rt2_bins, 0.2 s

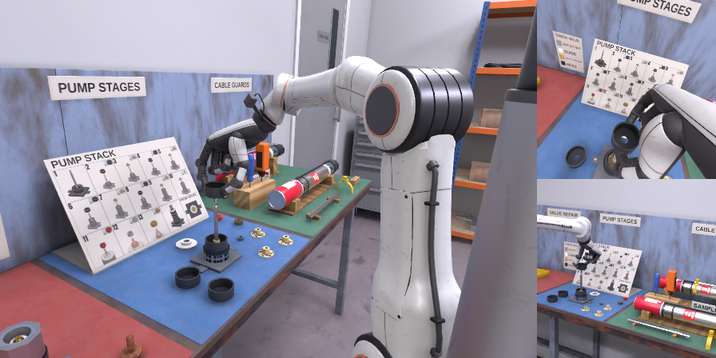R 604 -15 1007, -9 36 -93, 97 26 0, 32, tips 22 30 165, 22 104 167, 9 64 89, -14 61 79, -31 59 72. Camera -103 382 1281, 75 -60 -30, -62 -79 3

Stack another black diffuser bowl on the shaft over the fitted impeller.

0 128 128 116 128 128 128 223 128 128 128 128 128 128 128 128 128 128 128 128 128 128 128
